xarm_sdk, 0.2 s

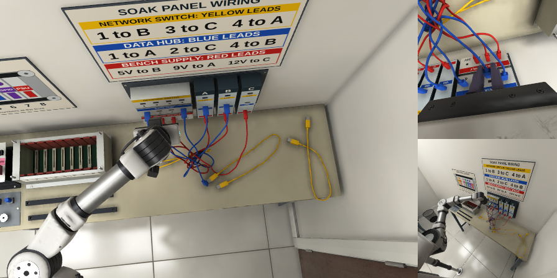R 801 -108 195, 45 -7 -89, 13 99 -1, 15. Base. Camera 491 -165 1189, 24 -6 -97, -25 -97 0
arm.set_servo_cartesian([801.2, -107.7, 195.3, -179.5, 27.0, 172.8])
arm.set_gripper_position(114)
base.move(0.0, 0.0, 0.0)

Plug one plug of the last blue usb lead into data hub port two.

arm.set_servo_cartesian([811.1, -109.1, 194.3, -179.6, 27.3, 171.9])
arm.set_gripper_position(0)
base.move(0.1, 0.0, 0.0)
